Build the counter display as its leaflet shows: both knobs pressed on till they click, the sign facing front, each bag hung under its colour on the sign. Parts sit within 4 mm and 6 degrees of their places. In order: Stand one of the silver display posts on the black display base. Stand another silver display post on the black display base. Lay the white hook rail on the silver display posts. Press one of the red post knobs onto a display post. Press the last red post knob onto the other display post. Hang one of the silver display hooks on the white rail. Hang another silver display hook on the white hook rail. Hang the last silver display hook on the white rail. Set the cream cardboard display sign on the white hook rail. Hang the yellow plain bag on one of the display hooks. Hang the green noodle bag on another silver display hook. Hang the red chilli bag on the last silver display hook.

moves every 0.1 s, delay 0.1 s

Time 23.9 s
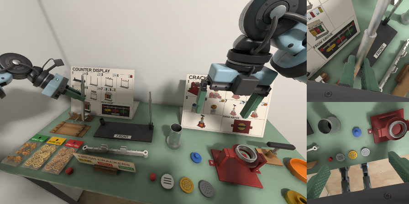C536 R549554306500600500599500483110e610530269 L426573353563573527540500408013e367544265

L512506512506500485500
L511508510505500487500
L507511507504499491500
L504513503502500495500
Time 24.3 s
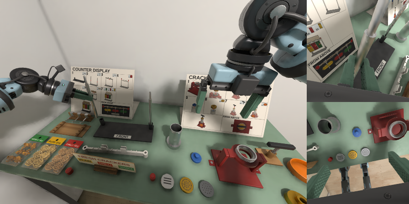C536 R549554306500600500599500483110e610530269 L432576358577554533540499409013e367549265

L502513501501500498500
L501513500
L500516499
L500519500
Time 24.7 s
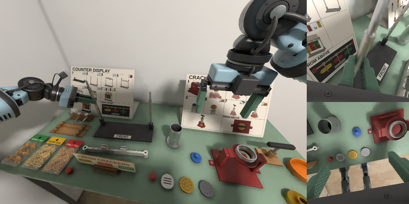C536 R549554306500600500599500483110e610530269 L433581359579550535541499409013e367551265

L501519501
L501516500e501502502
L501511500e501500502
L501505500
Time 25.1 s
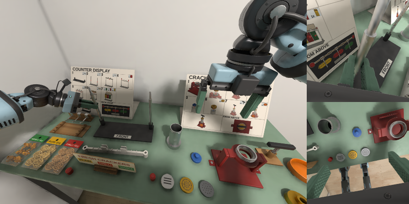C536 R549554306500600500599500483110e610530269 L433590359579550535541499409013e368553266

hold
L501502500
hold
hold
L501502501500500499521
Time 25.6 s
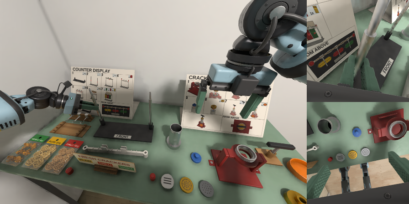C536 R549554306500600500599500483110e610530269 L433591359579550535541499409013e368553266

hold
hold
L499499500
hold
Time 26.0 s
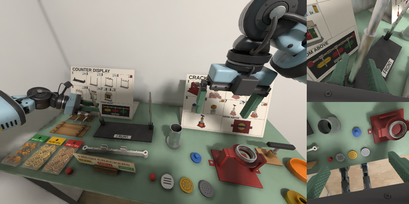C536 R549554306500600500599500483110e610530269 L433591359580550535541499409034e368553266

hold
hold
L495497498
L490492494500500501500
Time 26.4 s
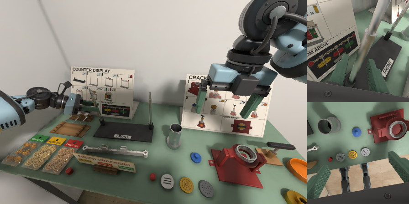C536 R549554306500600500599500483110e610530269 L433591359580549535541499409034e368553266

L484484488500501503500
L481477483500502506496
L484470475499503512500
L492467467499505518500
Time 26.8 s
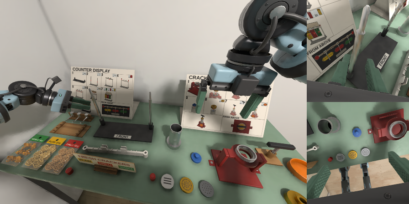C536 R549554306500600500599500483110e610530269 L426583353576555534539502408030e365550260

L501472463498508524500
L510482462497510529500
L520499465495511532500
L528513469494512532500
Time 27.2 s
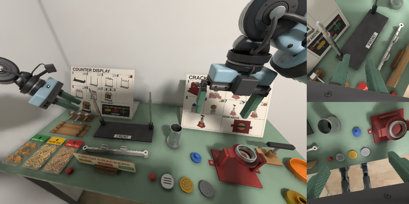C536 R549554306500600500599500483110e610530269 L428573337554581523525511404030e363545256

Re500501500 L533526473493513531500e521489537
L535535477492514529500e529490543
L537540481492512524500e532496544
L537542482493510519500e536500542
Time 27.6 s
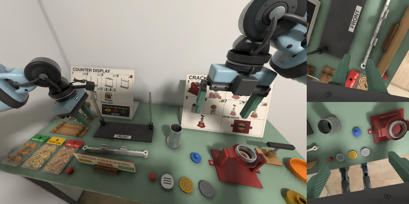C536 R549554306500600500599500483110e610530269 L442586325515599507500507400030e371541271

L535541483496506512500
L533538484498503505500
L525529487
L516518491
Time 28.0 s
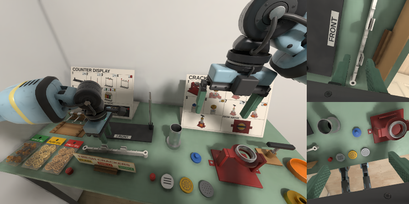C536 R549554306500600500599500483110e610530269 L457603317500600500491500400030e385543286

L508508495500500500500
L502502498
L500500500
hold
L500501500
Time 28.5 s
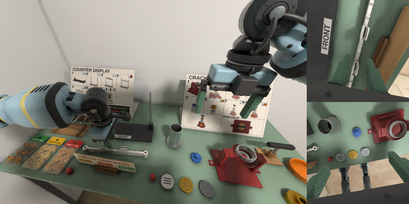C536 R549554306500600500599500483110e610530269 L460606316500600500492500400030e387545288

L500506500
L501513499
L502523499
L502530499
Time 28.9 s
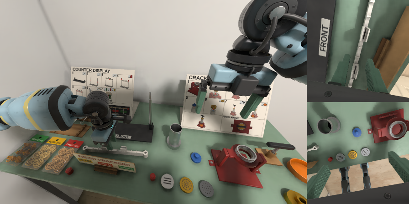C536 R549554306500600500599500483110e610530269 L460610316500600500492500400030e388547288

L501529499499500499500e503508502
L501523499e501505501
L501515500500500500500e502508501
L500509500500500500470e500504500
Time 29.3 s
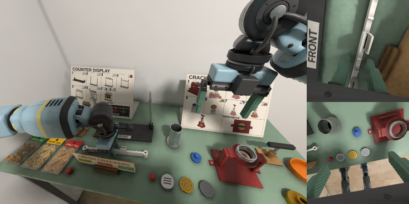C536 R549554306500600500599500483110e610530269 L461622315500600499492499400030e389552289

L500504500e500501500
L500501500
hold
hold
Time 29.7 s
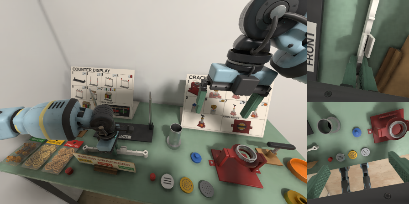C536 R549554306500600500599500483110e610530269 L461623315501600499492499400007e389552289

hold
L500497499
L500492500
L502482502
L504473503
L509463506
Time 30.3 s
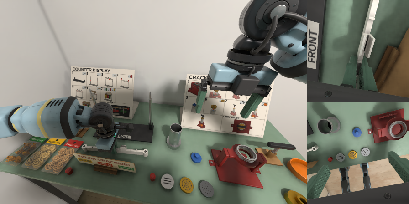C536 R549554306500600500599500483110e610530269 L461618315501600499492499400007e389549289

L514456510
L519452514
L521451516e522474512
L522451517500501500500
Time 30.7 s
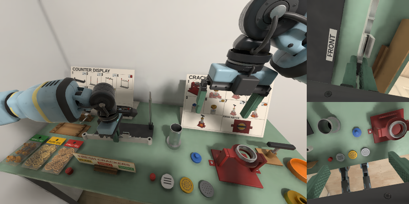C536 R549554306500600500599500483110e610530269 L466601319501600499492499400007e394543293

L523452517
L524453517
L525453518
L525454519
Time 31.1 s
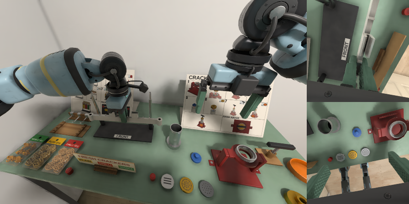C536 R549554306500600500599500483110e610530269 L477580327500600499491499400007e405533298

L526455520501501500500
L526458520
L525463519e538478501
L520473514e530480498
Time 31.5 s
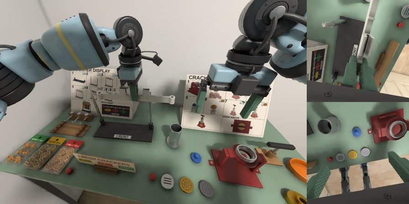C536 R549554306500600500599500483110e610530269 L488560336500600500490500400007e422524301

L513483509e520483496
L506492505e510489497
hold
hold
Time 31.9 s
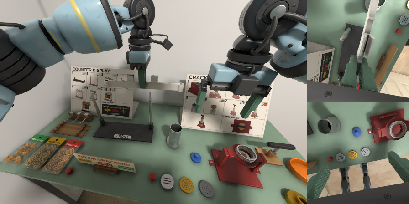C536 R549554306500600500599500483110e610530269 L494552341500600500490500400007e432517300

hold
L493500503
L484502507
L472504513
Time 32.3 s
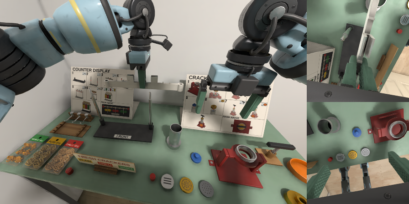C536 R549554306500600500599500483110e610530269 L493552342500600500490500400007e431517300

L462505517
L457506520500500499500
L457507519
L464509516
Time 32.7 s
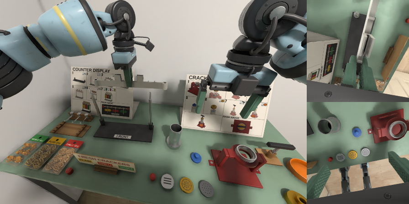C536 R549554306500600500599500483110e610530269 L478554349501600500490500401007e421520299

L474511512
L486512507
L494512502
L499511500
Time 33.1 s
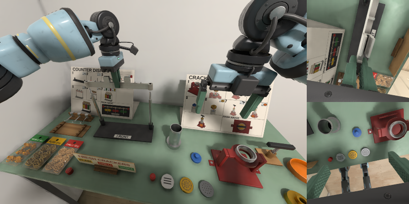C536 R549554306500600500599500483110e610530269 L466559354501600500490500400007e415523299

L500510500
L500512500
L500515500
L500517500
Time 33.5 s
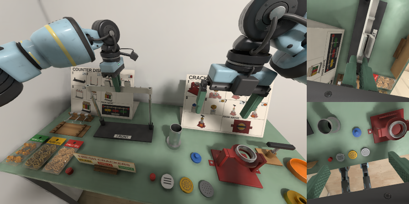C536 R549554306500600500599500483110e610530269 L466564354501600500490500401007e413526299

L501515500e497505500
L501510500e499501500
L500505500
L500502500
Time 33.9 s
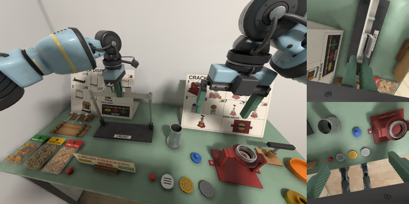C536 R549554306500600500599500483110e610530269 L466571354501600500490500401007e412528299

L500502500
hold
L500502500499500499500
hold
hold
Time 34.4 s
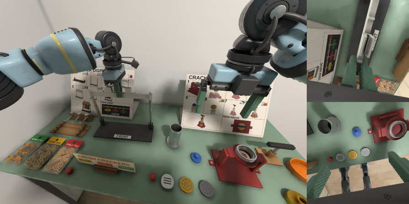C536 R549554306500600500599500483110e610530269 L466571354500600500490500401007e412528299

L500502500500500499523
hold
hold
hold
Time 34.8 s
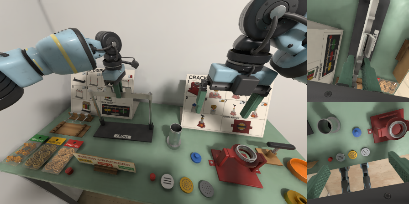C536 R549554306500600500599500483110e610530269 L466571354501600500490500401023e412528299

hold
hold
L500494500
L500486500
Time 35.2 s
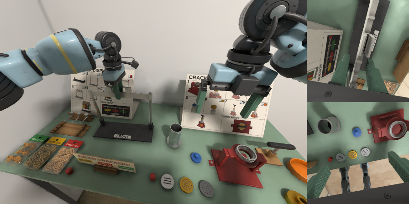C536 R549554306500600500599500483110e610530269 L466571354501600500490500401030e412528299

L500475499
L498466497500499501515
L493461490500498501500
L486460482500497500500
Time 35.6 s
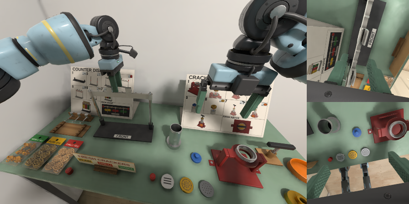C536 R549554306500600500599500483110e610530269 L465559353500600500491500400044e413524298

L476467472500495500500
L469477462500495500500
L465489457500495500500e455498475
L463500454499496500500e453503471
